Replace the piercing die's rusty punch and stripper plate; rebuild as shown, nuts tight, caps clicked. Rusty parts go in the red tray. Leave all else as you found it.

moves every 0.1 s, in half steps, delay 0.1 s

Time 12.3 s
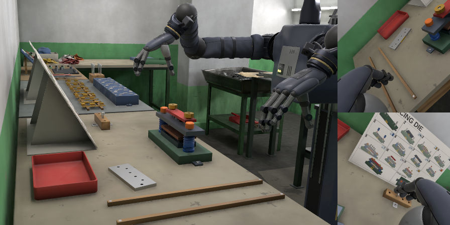C514 R493540556500600500402500480096t515488623i521606624m504606625r487607622l472604602e532522635 L574555454500600500598500520096t515512623i521394624m504394625r487393622l472396602e658559462

hold
R500494500 L500494500
R500482500e500482500 L500482500e500482500
R500466500e500466500 L500466500e501466502
R501454502e500456500 L501454502e500456500
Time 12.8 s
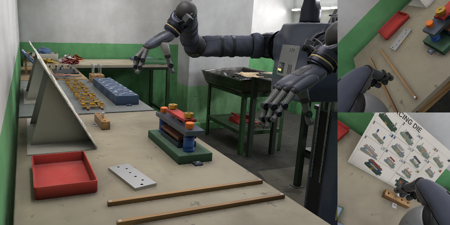C514 R493537556500600500402500480096t515488623i521606624m504606625r487607622l472604602e532521635 L574552454500600500598500520096t515512623i521394624m504394625r487393622l472396602e657557461

R501448502e499452498 L501448502e498452497
R500448500e499452498 L500448500e498452497
R500454500e500456500 L500454500e499456498
R500460500e500460500 L500460500e500460500
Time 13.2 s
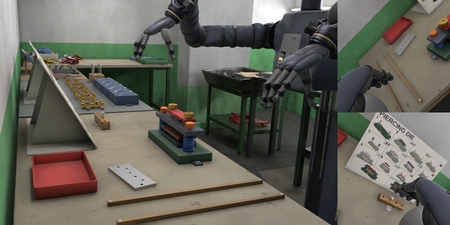C514 R493526556500600500402500480096t515488623i521606624m504606625r487607622l472604602e532510635 L574541454500600500598500520096t515512623i521394624m504394625r487393622l472396602e657546461

R500464500e500462500 L500462500e501462502
R500472500e499466503 L500472500e505466507
R501486502 L500488500
hold
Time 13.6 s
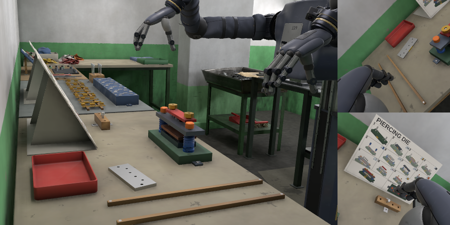C514 R493518556500600500402500480096t515488623i521606624m504606625r487607622l472604602e532501635 L574534454500600500598500520096t515512623i521394624m504394625r487393622l472396602e657538461

hold
R499498498
hold
L501498502
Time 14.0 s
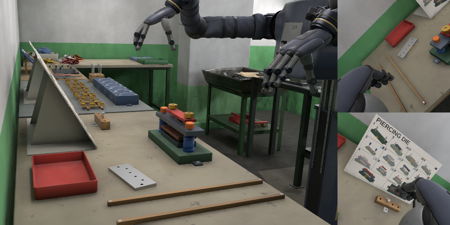C514 R493519556500600500402500480096t515488623i521606624m504606625r487607622l472604602e532501635 L574534454500600500598500520096t515512623i521394624m504394625r487393622l472396602e658538461

Rr500499500
Ri501500500m501500500r500482501l500495503
Ri502500500r501452490l503467506
Ri502500500m502500500r502438461l507440489
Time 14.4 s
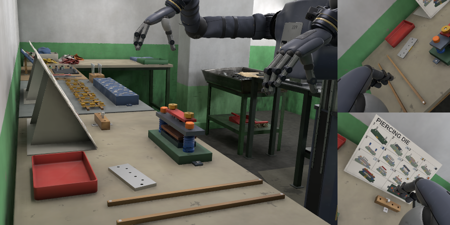C514 R493519556500600500402500480096t515488623i522605624m504606625r488594623l472601604e532501635 L574534454500600500598500520096t515512623i521394624m504394625r487393622l472396602e658538461

Rr502457450l507444460
Rr501484462l502472455
Rr501498481
Rl500502491
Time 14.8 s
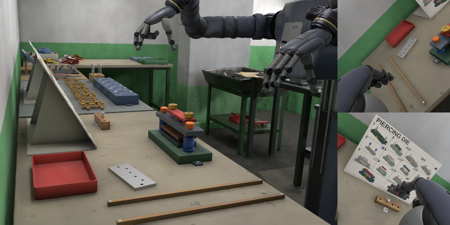C514 R493519556500600500402500480096t515488623i523606624m506606625r490540572l478538566e532501635 L574534454500600500598500520096t515512623i521394624m504394625r487393622l472396602e658538461

R500500500500498500500r500500496l501500496
R502504496500484500500
R503512491500468500500
R503518486500450500500
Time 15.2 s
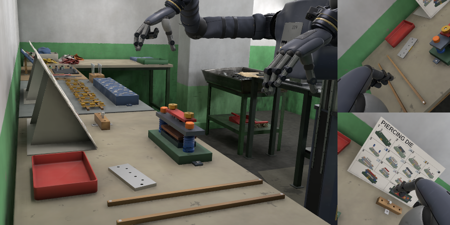C514 R494519555500600500404500471096t515488623i523606624m506606625r490540567l479539560e532502635 L574534454500600500598500520096t515512623i521394624m504394625r487393622l472396602e658538461

R503522483500438500500
R504524481499432498500
R505526479497428499500
R505526479498428501500
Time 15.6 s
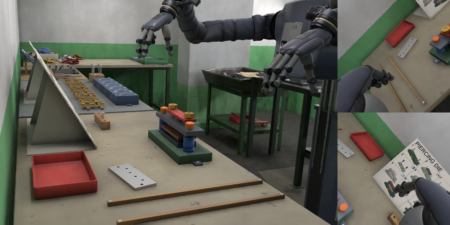C514 R495524551500600501428501430096t515488623i523606624m506606625r490540567l479539560e532506639 L574534454500600500598500520096t515512623i521394624m504394625r487393622l472396602e658538461

R504526478500428500500
R504524478499428498500
R504524478497428499500
R505524479498430501500
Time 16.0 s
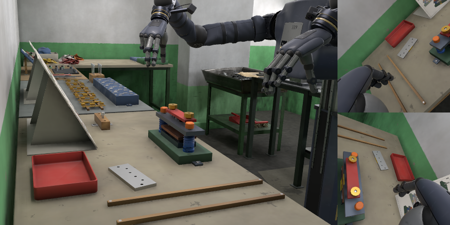C514 R496530546501600500476500403096t515488623i523606624m506606625r490540567l479539560e532510636 L574534454500600500598500520096t515512623i521394624m504394625r487393622l472396602e658538461

R505524479500432500500
R504518485500446500500
R502512489498462501500
R502506496499480503500
